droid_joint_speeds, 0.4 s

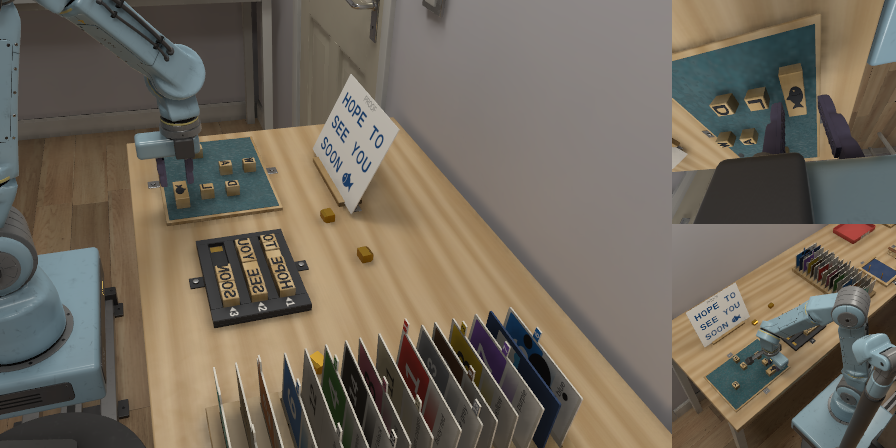R joints -13 7 15 130 -16 49 107, 362 153 49, 1 0 -100, -100 -1 -1, 34. Torso joints 373. Camera 303 -829 632, 27 77 -58, 95 -30 5

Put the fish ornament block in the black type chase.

[-0.01, 0.02, 0.00, 0.01, 0.00, -0.03, 0.03, 0.53, 0.000]
